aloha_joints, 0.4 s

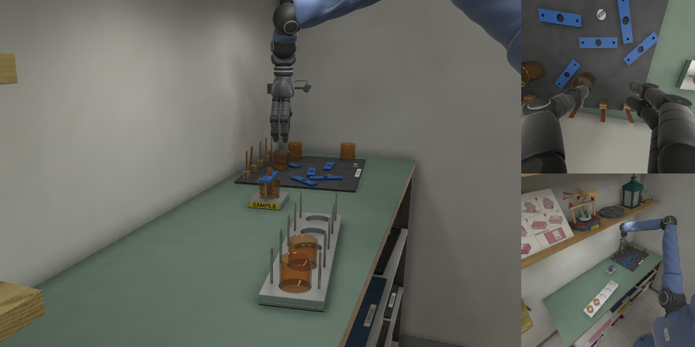R joints 20 127 -55 87 -61 36 24, 280 -1014 142, 0 1 -100, 66 75 0, 66, tips 0 -45 177, 15 43 178, -15 43 178. Torso joints 530. Base. Camera 1080 323 415, -46 -85 -25, -88 47 0
[0.343, 2.209, -0.955, 1.519, -1.071, 0.623, 0.416, 0.43, 0.000, -0.045, 0.177, 0.015, 0.043, 0.178, -0.015, 0.043, 0.178, 0.530, 0.000, 0.000, 0.000]

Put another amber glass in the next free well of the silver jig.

[0.316, 2.161, -1.019, 1.385, -1.038, 0.652, 0.324, 0.43, 0.000, -0.045, 0.177, 0.015, 0.044, 0.178, -0.015, 0.044, 0.178, 0.530, 0.000, 0.000, 0.000]
